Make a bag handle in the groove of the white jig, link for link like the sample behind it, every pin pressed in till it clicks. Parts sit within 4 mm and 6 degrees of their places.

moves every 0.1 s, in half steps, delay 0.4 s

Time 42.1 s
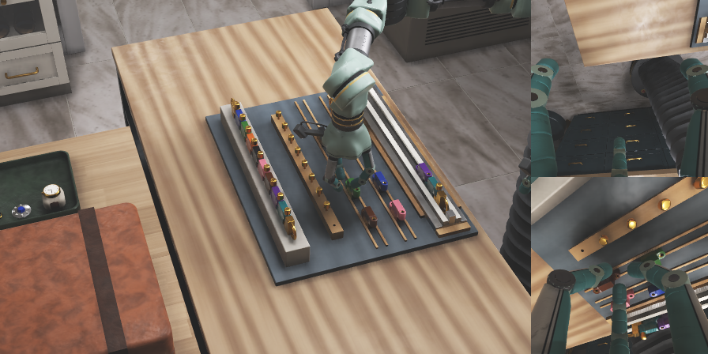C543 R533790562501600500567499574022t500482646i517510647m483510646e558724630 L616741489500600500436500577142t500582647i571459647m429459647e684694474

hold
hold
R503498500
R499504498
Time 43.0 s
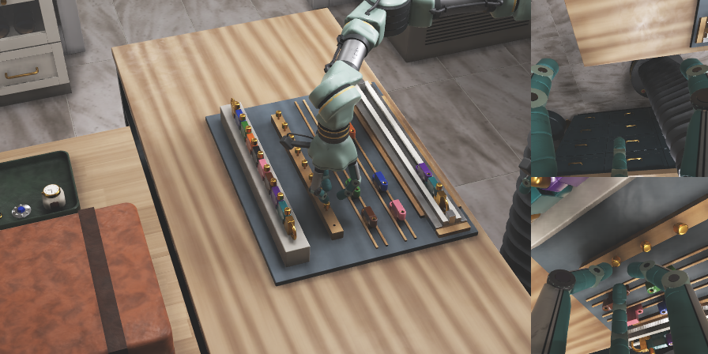C543 R528794560500600500567500574022t500482646i517510647m483510646e558727624 L616741489500600500436500577142t500582647i571459647m429459647e684694474

R501510502
hold
hold
hold
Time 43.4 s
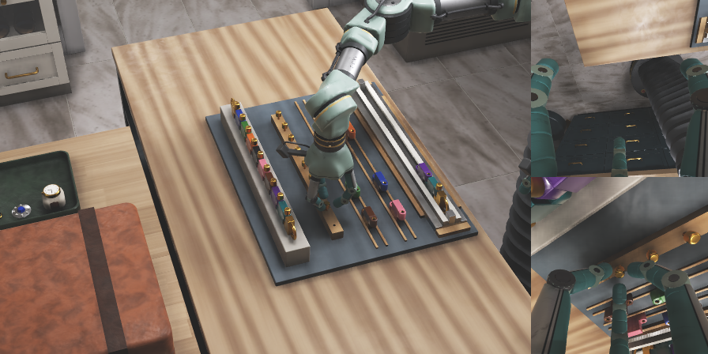C543 R526799559500600500567500574022t500482646i517510647m483510646e559730622 L616741489500600500436500577142t500582647i571459647m429459647e684694474

Rt500504500i496497500m504498500
hold
Rt500504500i496497500m504498500
Rt500504500i495498500m504497500
Rt500504500i495498500m504497500
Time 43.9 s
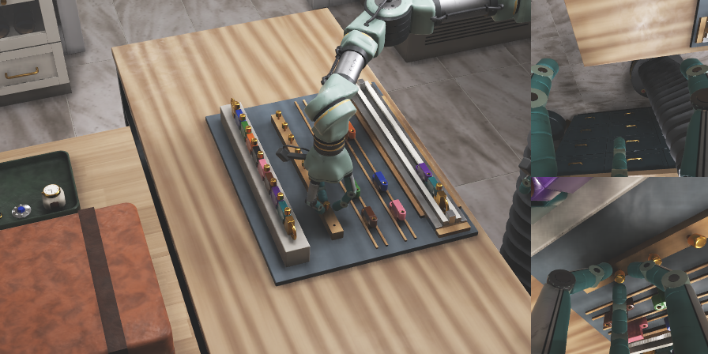C543 R526801559500600500567500574022t500482646i517510647m483510646e559731621 L616741489500600500436500577142t500582647i571459647m429459647e684694474

Rt500504500i495498500m504497500
Rt500501499i497498498m503498498
Rt500505497i492495495m508495495
Rt500509494i487492491m513493491
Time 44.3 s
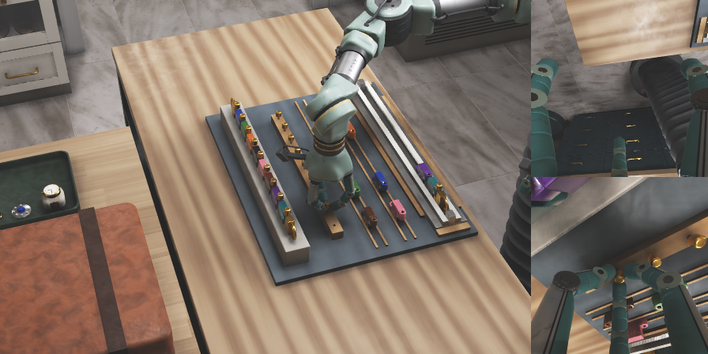C543 R526801559500600500567500574012t500486646i512507647m488507647e559731621 L616741489500600500436500577142t500582647i571459647m429459647e684694474

Rt500510495m514493492
R503488500i487493492
R504474502
R504456502
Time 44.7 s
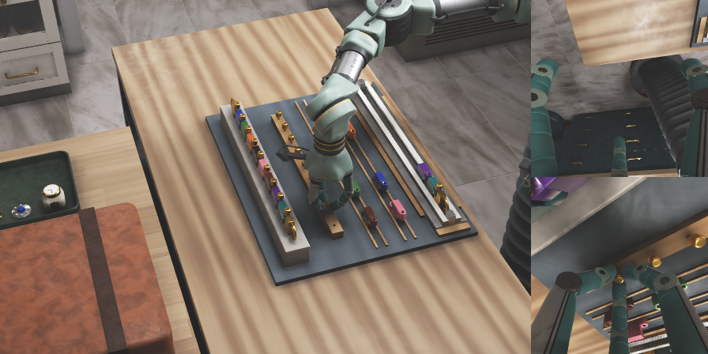C543 R526801559500600500567500574009t500487646i510506647m489506647e559731621 L616741489500600500436500577142t500582647i571459647m429459647e684694474

R504442502
R521442506
R551456516
R585468527
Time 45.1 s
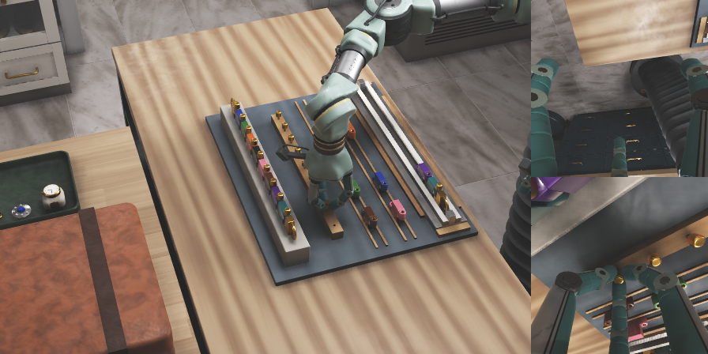C543 R526800559500600500567500574007t500488646i510505646m489506646e559730622 L616741489500600500436500577142t500582647i571459647m429459647e684694474

R606476537
R619478540
R623480541
R625480540
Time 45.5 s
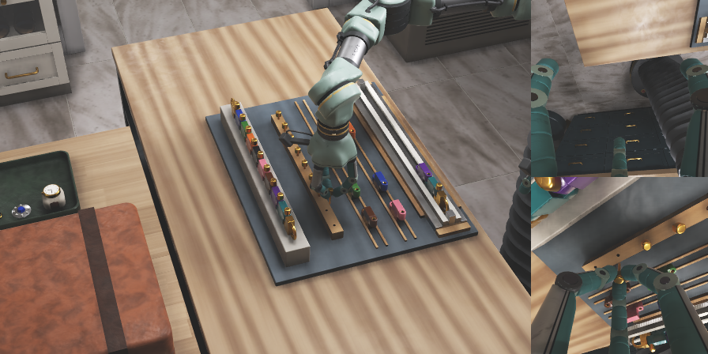C543 R529791560500600500567500574007t500488646i510505646m489506646e558725625 L616741489500600500436500577142t500582647i571459647m429459647e684694474

R625480540
R625480540
R622484540
R606488537
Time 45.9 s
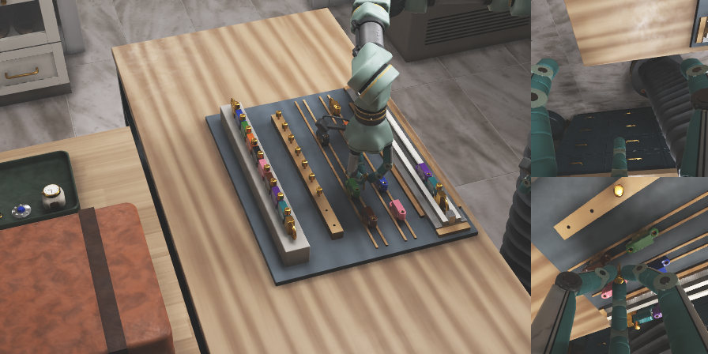C543 R548788566500600499567501574007t500488646i510505646m489506646e557723636 L616740489500600500436500577142t500582647i571459647m429459647e684694474

R586496529
R557498520
R530500511
hold
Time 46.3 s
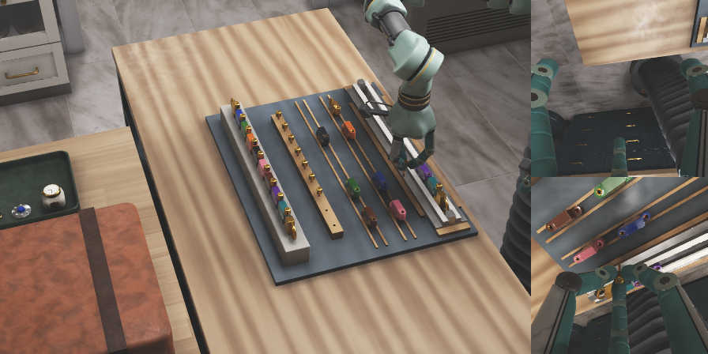C543 R569785573499600499567501574007t500488646i510505646m489506646e558723643 L616741489500600500436500577142t500582647i571459647m429459647e684694474

hold
hold
R503510503t500512494i485492491m515492491
R503524503t500517490i479488485m521488485
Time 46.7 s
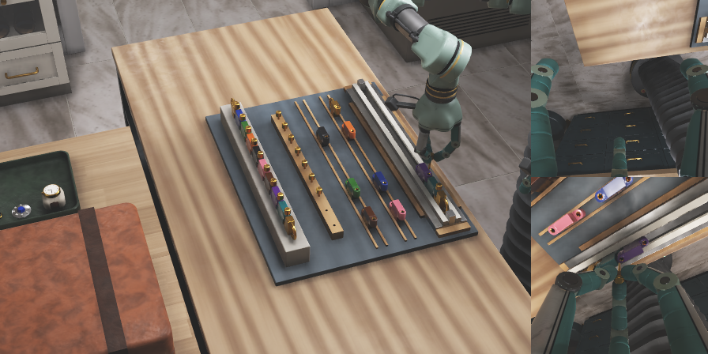C543 R580785577500600499567501574007t500488646i510505646m489506646e558724644 L616740489500600500436500577142t500582647i571459647m429459647e684694474

R503534503t500517490i478488484m522488484
R501534502m522487484
R503532500
R504528499
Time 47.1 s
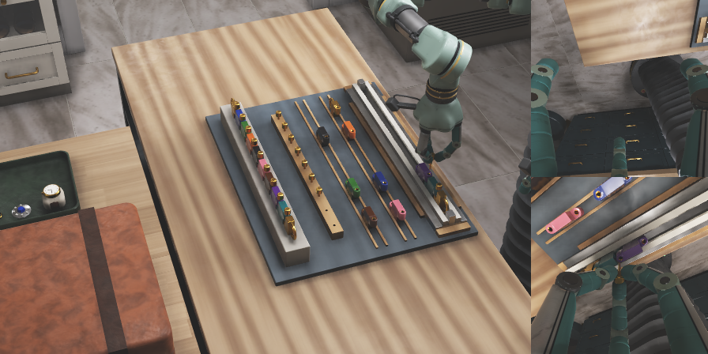C543 R580786577500600500567500574007t500489646i510505646m489506646e558724644 L616741489500600500436500577142t500582647i571459647m429459647e684694474

hold
Rt500513493i483490489m517490489
Rt500504498i494497497m506497497
Rt500499500i501500500m499500500
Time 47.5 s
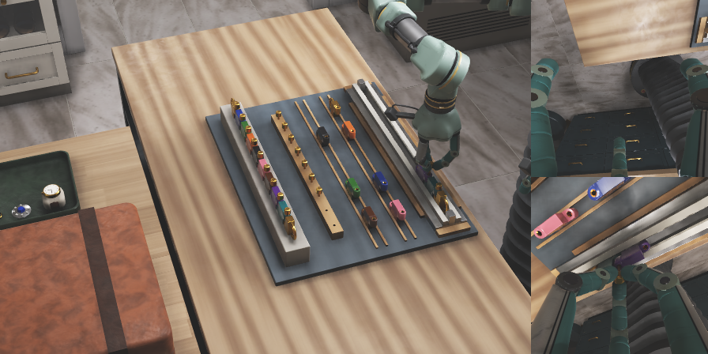C543 R580792577500600500567500574006t500489645i509505646m490506646e558728644 L616741489500600500436500577142t500582647i571459647m429459647e684694474

Rt500498500i502501500m498501500
Rt500497500i502501500m498501500
Rt500497500i502501500m498501500
Ri502501500m498501500
hold
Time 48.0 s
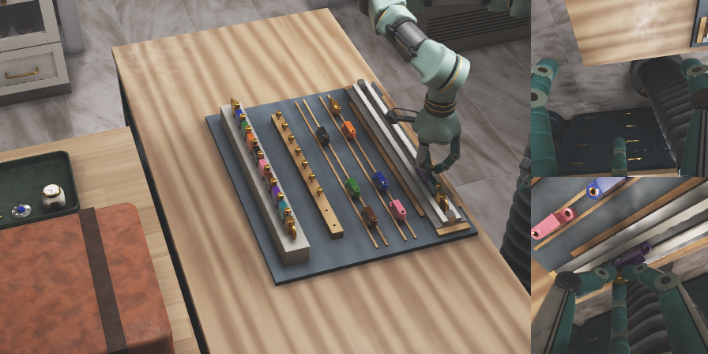C543 R580793577500600500567500574010t500488646i511506646m488506646e558729644 L616740489500600500436500577142t500582647i571459647m429459647e684694474

R503492500i502501500m499501500
R503476500t500499500i502501500m499501500
R502460499t500502501i497499501m503499501
R502462499t500503501
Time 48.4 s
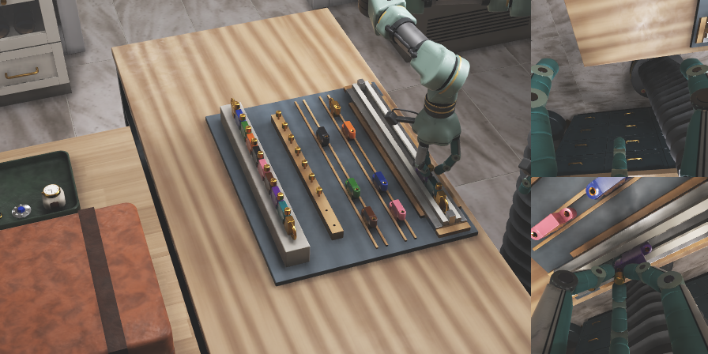C543 R580794577500600500567500574015t500484646i513507646m486508646e558729644 L616741489500600500436500577142t500582647i571459647m429459647e684695474

Rt500504501i496498500m504498500
Rt500505500i495497499m505497499
Rt500505500i495497500m505497500
Rt500505500i495497500m504497500
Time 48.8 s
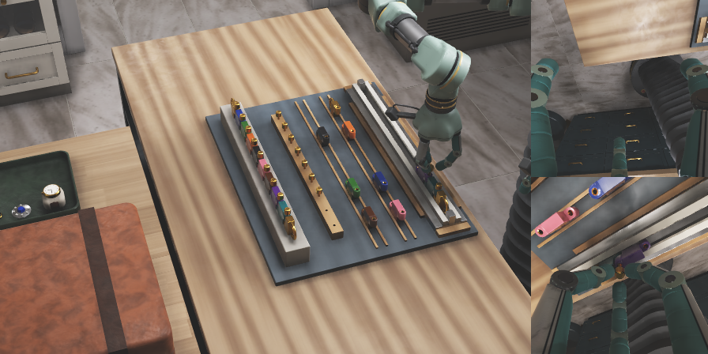C543 R580790577500600499567500574015t500485646i513508647m486508647e558728643 L616741489500600500436500577142t500582647i571459647m429459647e684694474

Rt500505500i495497500m504497500
Rt500502499i497498498m503498498
R503500500t500505498i494496497m506497497
R503514500m506497497
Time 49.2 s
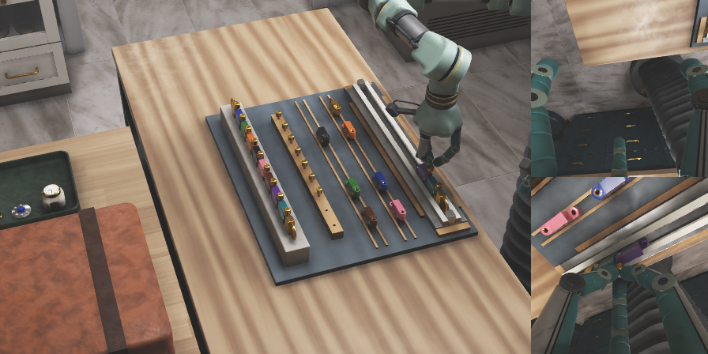C543 R580788577500600500567500574003t500491647i508505647m492505647e558726643 L616741489500600500436500577142t500582647i571459647m429459647e684694474

R503530500t500505498i494496497
R503540503m506497497
R503542503t500508496i490494494m510495495
R501536502i489494494m511494494
Rt500509495i488493493m512494493
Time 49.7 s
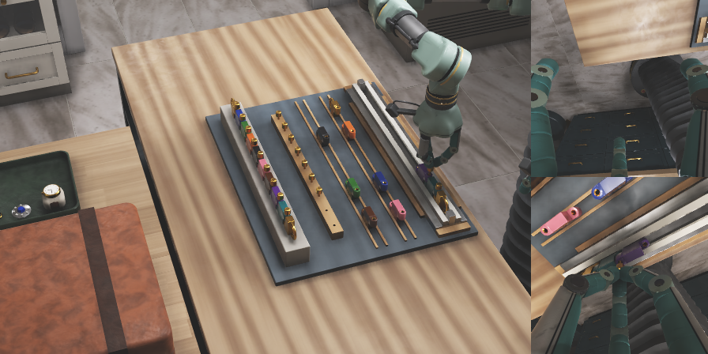C543 R580789577500600500567500574000t500493647i506504647m493504647e558727643 L616741489500600500436500577142t500582647i571459647m429459647e684694474

Rt500507497i491495496m508495496
R501520502
hold
hold
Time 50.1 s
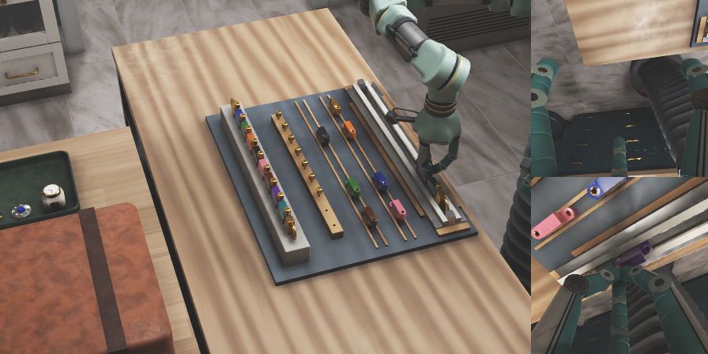C543 R580793577500600499567501574000t500493647i506503647m493504647e558729643 L616740489500600500436500577142t500582647i571459647m429459647e684694474

R501476502
R496442498t500506497m508495496
R468448475t500501498i496498497m503498497
R437480452t500492499i506503498m494504499
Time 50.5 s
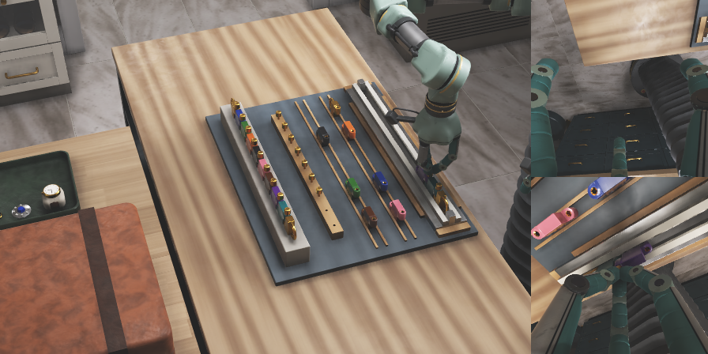C543 R580793577500600499567501574000t500493647i506503647m493504647e558729643 L616740489500600500436500577142t500582647i571459647m429459647e684695474

R414518434t500486499i512507499m488507499
R402534429t500487500i512507500
R400538428m492505501
R402536429
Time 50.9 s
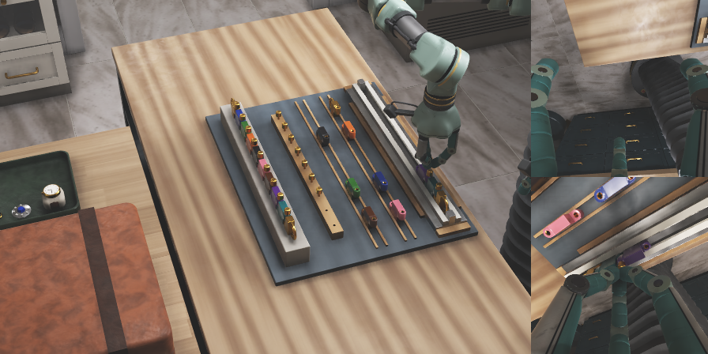C543 R578787575500600500567500574000t500492647i506503647m493503647e558726643 L616741489500600500436500577142t500582647i571459647m429459647e684695474

R419528440
R441518456
R466508476
hold
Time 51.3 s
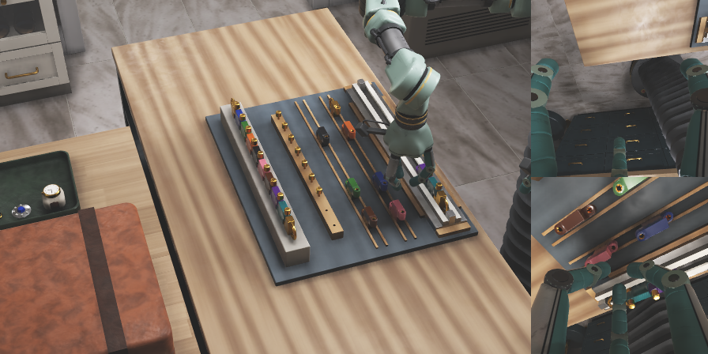C543 R563792564501600500567499574025t500479646i517510646m482510646e557727634 L616740489500600500436500577142t500582647i571459647m429459647e684694474

hold
hold
hold
R493508504
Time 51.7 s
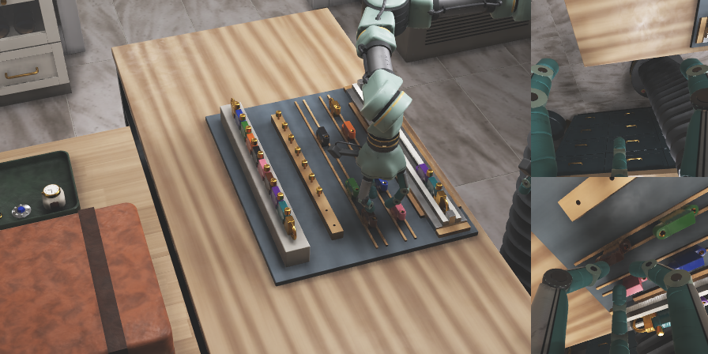C543 R551796555501600500567499574028t500478646i519511646m481511647e558729625 L616741489500600500436500577142t500582647i571459647m429459647e684694474

R484520506500502500500
R482530507
R488532505
R497526503
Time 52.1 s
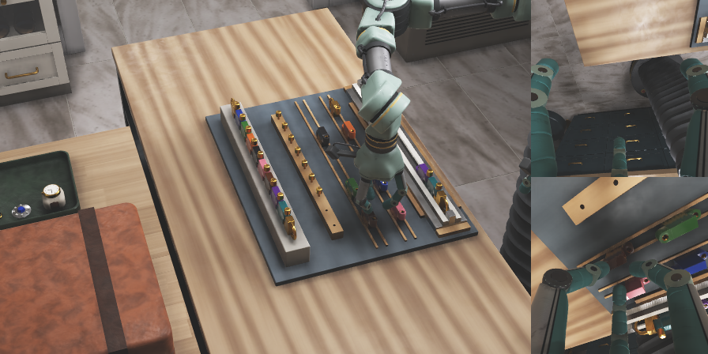C543 R550796555500600500567500574028t500478646i519511646m481511647e558729625 L616740489500600500436500577142t500582647i571459647m429459647e684694474

R501516502
hold
hold
hold
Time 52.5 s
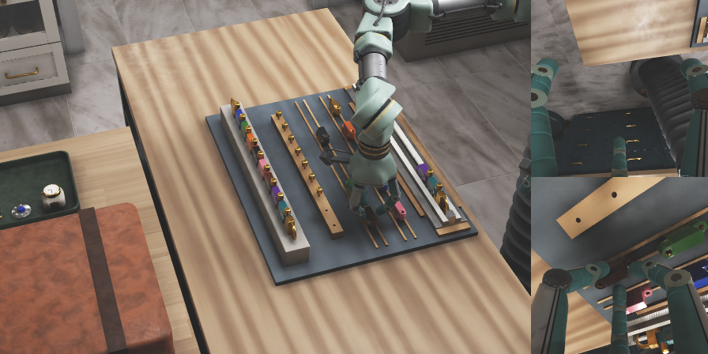C543 R547802556501600500568500573028t500478646i519511646m481511647e558731625 L616741489500600500436500577142t500582647i571459647m429459647e684694474

Rt500505500i496498500m504498500
hold
Rt500505500i496498500m504497500
Rt500505500i496498500m504497500
Rt500505500i496498500m504497500
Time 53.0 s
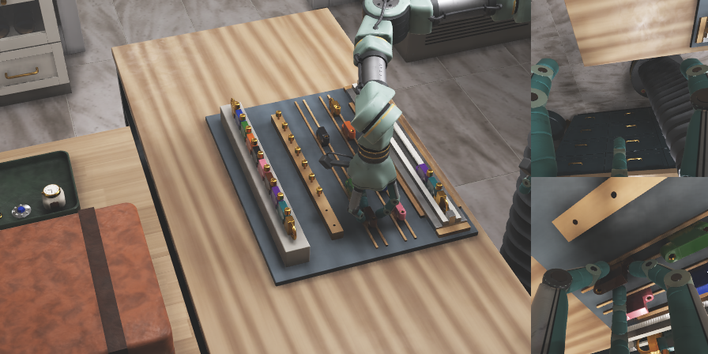C543 R547803556500600500568500573028t500478646i519511646m481511647e559733625 L616741489500600500436500577142t500582647i571459647m429459647e684694474

Rt500501500i496497500m501500500
Rt500499500i498499500
Rt500505498i495497497m506496497
Rt500509496i492495495m511493494
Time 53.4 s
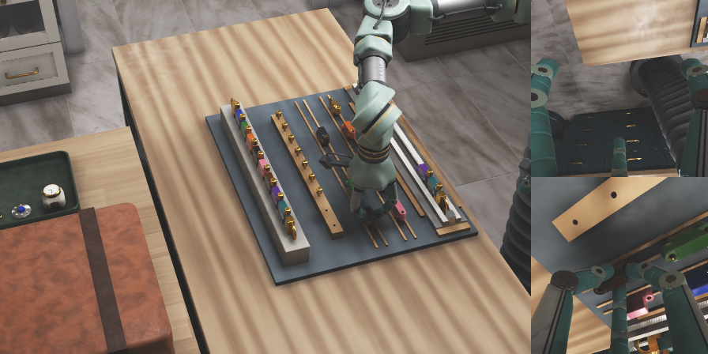C543 R547803556500600500568500573016t500484647i514508647m486508647e559733625 L616741489500600500436500577142t500582647i571459647m429459647e684694474

hold
R503488500i493496496m509494495
R503472500
R508456509
R515444527
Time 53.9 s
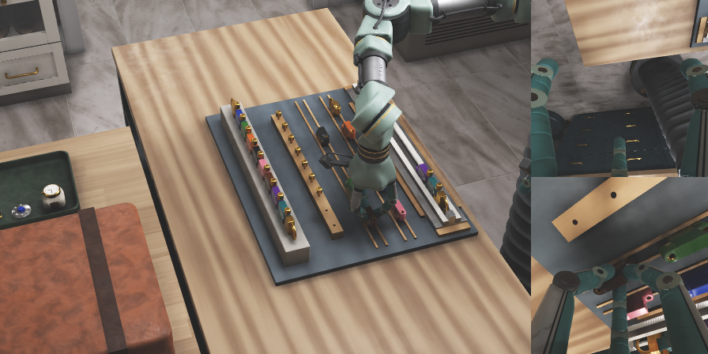C543 R547803556500600500568500573013t500485647i512507646m487508647e559733625 L616741489500600500436500577142t500582647i571459647m429459647e684694474

R530446550
R544454575
R556466595
R559474605500498500500i492496496m509493495
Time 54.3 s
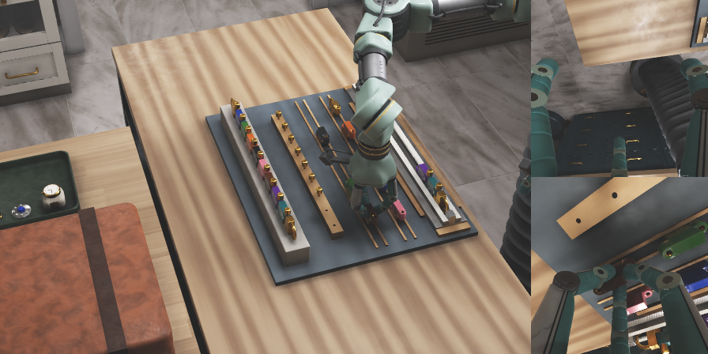C543 R547800556500600500568500573012t500486646i511507646m487508647e558731625 L616741489500600500436500577142t500582647i571459647m429459647e684694474

R562478608t500509496i491495495m510492494
R563480607t500510495i490495494m511491493
R566488601i490494494m512491493
R571502592
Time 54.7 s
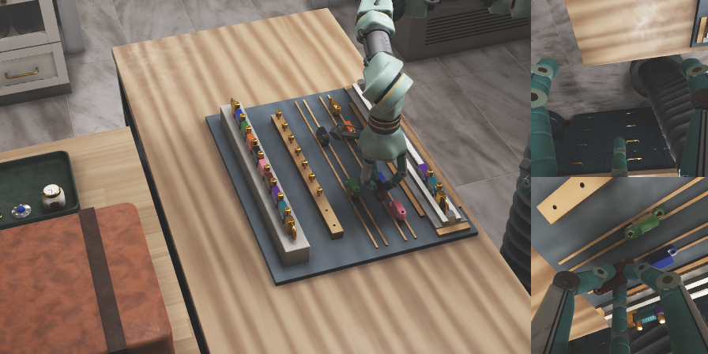C543 R553792566500600499568500573012t500486646i511507646m487508647e557726637 L616741489500600500436500577142t500582647i571459647m429459647e684694474

R568514573
R556524549
R539520527
R522512510
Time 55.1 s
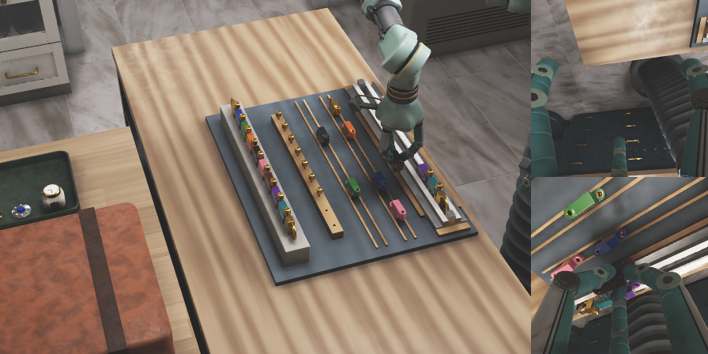C543 R564789585500600499567501574012t500486646i511507646m487507646e559725655 L616740489500600500436500577142t500582647i571459647m429459647e684694474

R510504502
hold
hold
hold
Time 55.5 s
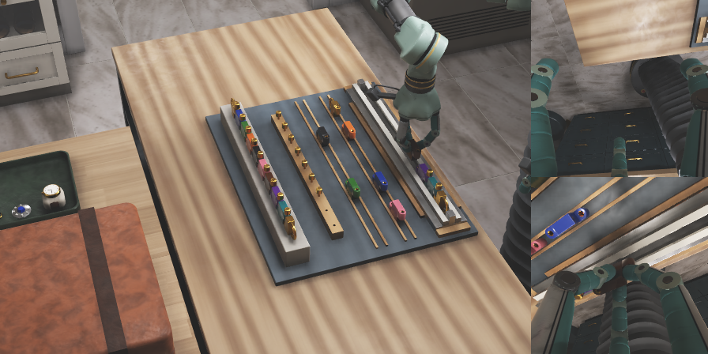C543 R573793595500600499567501574012t500486646i511506646m487507646e562728664 L616740489500600500436500577142t500582647i571459647m429459647e684694474

R503510500496500498500
R503522500493500498500
R504530499493500498500t500510495m511490493
R505528496
R505520496
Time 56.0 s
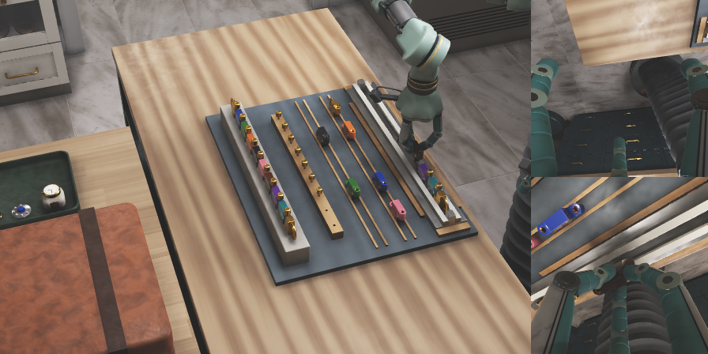C543 R574794595500600500567500574012t500486646i511506646m487507646e562728664 L616741489500600500436500577142t500582647i571459647m429459647e684695474

R505514496t500508497i493496497m509493495
Rt500503499i498499499m503497499
Rt500499500i501500500m499500500
Rt500498500i502501500m498501500
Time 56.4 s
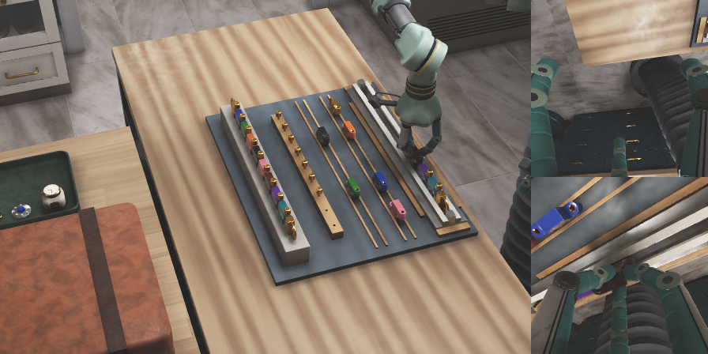C543 R574798595501600496567502574012t500486646i511506646m487507646e562731666 L616740489500600500436500577142t500582647i571459647m429459647e684694474

Rt500497500i503502500m497502500
hold
hold
hold
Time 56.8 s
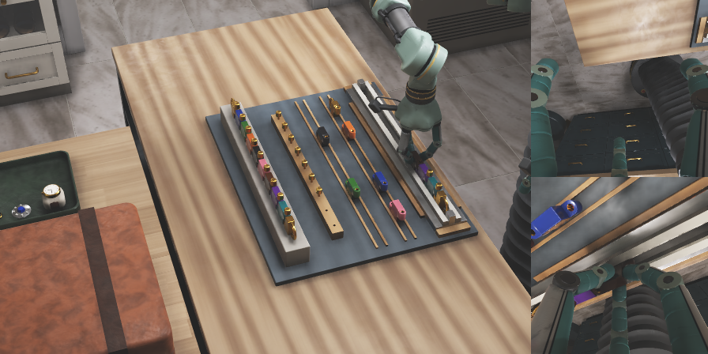C543 R575800594501600496567502574014t500484647i512507646m486508647e562732665 L616740489500600500436500577142t500582647i571459647m429459647e684694474

R501494502t500499500i503502501
R501476502i503502501
R500452500t500500499m501499499
R497428497i501500500m501500499
R487418491
R459430477503500500500e492458475 Le496504501
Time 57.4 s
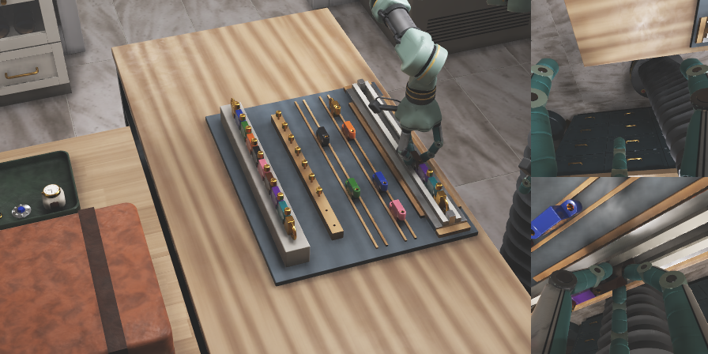C543 R575800594501600496567502574020t500482647i514508645m483509647e562732665 L616741489500600500436500577142t500582647i571459647m429459647e684694474

R429452464t500500501i500500501
R404478453
R395496448501500502500
R392506448503500503500
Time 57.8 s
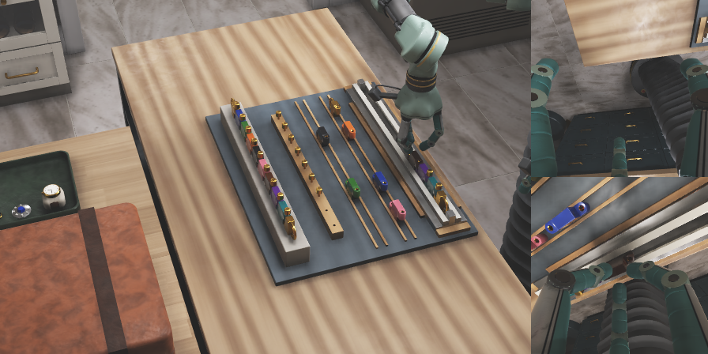C543 R574790594501600496567502574021t500482646i516509646m484509646e562727666 L616740489500600500436500577142t500582647i571459647m429459647e684694474

R393508447
R395508448
R395510448501500502500
R400520452503500503500
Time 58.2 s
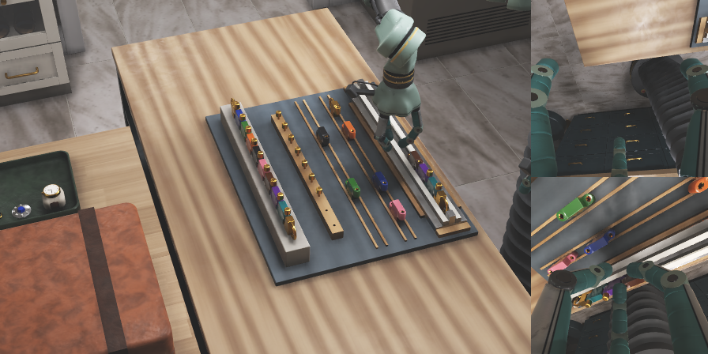C543 R559785587502600497567501574021t500482647i516509647m484509646e560723659 L616741489500600500436500577142t500582647i571459647m429459647e684695474

R408528455
R427534465
R451532477
R475520487
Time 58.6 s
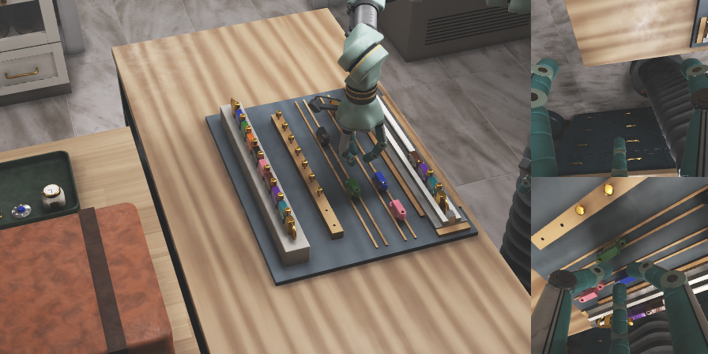C543 R540787578501600499567500574021t500482647i516509647m484509646e558723647 L616741489500600500436500577142t500582647i571459647m429459647e684695474

R492508497
hold
hold
hold
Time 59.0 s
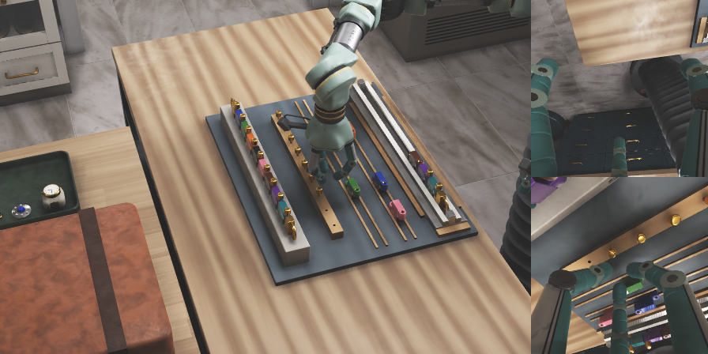C543 R526793571501600500567499574021t500482647i516509647m484509646e557726635 L616741489500600500436500577142t500582647i571459647m429459647e684695474

hold
R497508497
R492520494
R492530494
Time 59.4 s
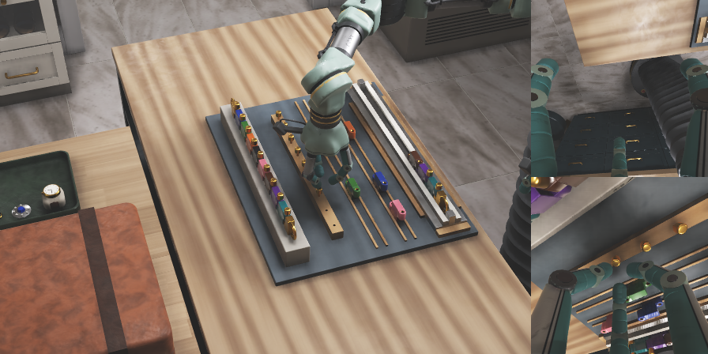C543 R525794571500600500567500574021t500482647i516509647m484509646e558726633 L616740489500600500436500577142t500582647i571459647m429459647e684695474

R495530497
R499524498
R501514502
R503504500
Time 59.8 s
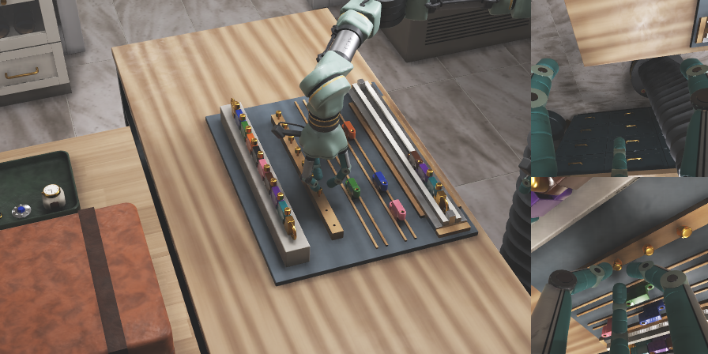C543 R524796570500600500567500574021t500482647i516509647m484509646e558727632 L616741489500600500436500577142t500582647i571459647m429459647e684695474

hold
hold
Rt500505500i496498500m502498501
Rt500506500i495497500m503498501
